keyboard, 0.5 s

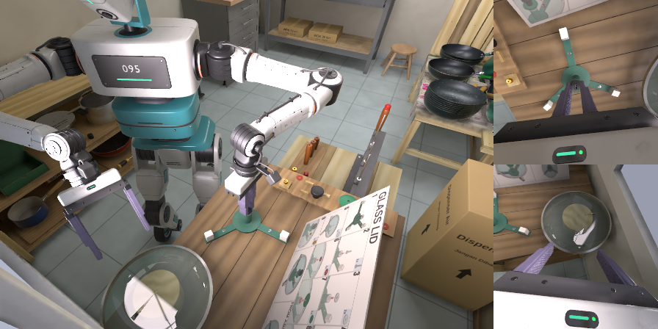R -306 596 333, 36 83 -43, -77 0 -64, 110. L 1 643 463, 0 100 1, -57 0 -82, 20. Base. Camera 716, 0 71 71, 100 0 0

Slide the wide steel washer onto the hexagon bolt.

L> d63 r41 w3 k1 e13 l1 z28
